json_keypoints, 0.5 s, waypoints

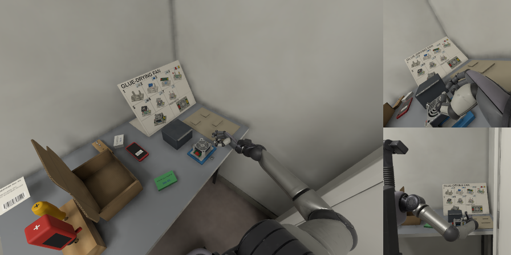R 474 -327 85, 38 91 -14, 92 -38 2, 9, tips 15 24 90, 14 55 92, 6 36 62, -8 34 55. Base. Head -27 44. Camera 123 -40 595, 64 -33 -70, -46 -89 0
{"arm": {"points": [428.5, -437.2, 101.8, 460.9, -321.9, 85.2, 487.6, -333.0, 85.7], "thumb": [14.8, 24.3, 90.1], "index": [14.5, 55.1, 91.6], "middle": [5.6, 36.4, 62.1], "ring": [-8.3, 33.9, 55.1]}, "base": [0.0, 0.0, 0.000], "head": [-0.477, 0.770]}

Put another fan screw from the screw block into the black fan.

{"arm": {"points": [427.3, -440.8, 113.6, 459.4, -325.4, 97.1, 486.6, -336.7, 97.7], "thumb": [14.8, 24.2, 90.1], "index": [14.5, 54.4, 91.6], "middle": [5.6, 36.5, 62.2], "ring": [-8.3, 33.7, 55.1]}, "base": [0.0, 0.1, 0.000]}
